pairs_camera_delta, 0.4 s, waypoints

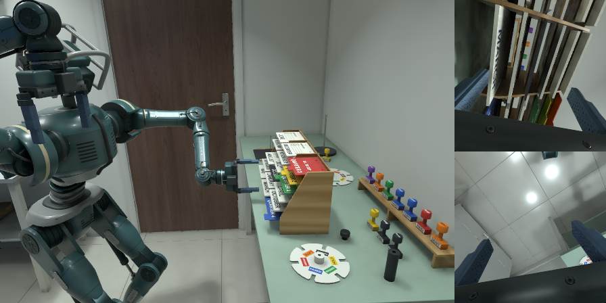R -339 -46 610, 4 94 33, 33 -33 88, 110. L 114 96 1164, 100 -4 -5, -5 -94 -33, 110. Base. Camera 594, -4 -94 -33

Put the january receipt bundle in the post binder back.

R: position x=+0 y=+0 z=+0 | L: position x=-4 y=+11 z=+10 rotation rx=+0.0 ry=+0.2 rz=+0.1 grip=-53 | base forward=+0 left=+0 turn_left=+0.0
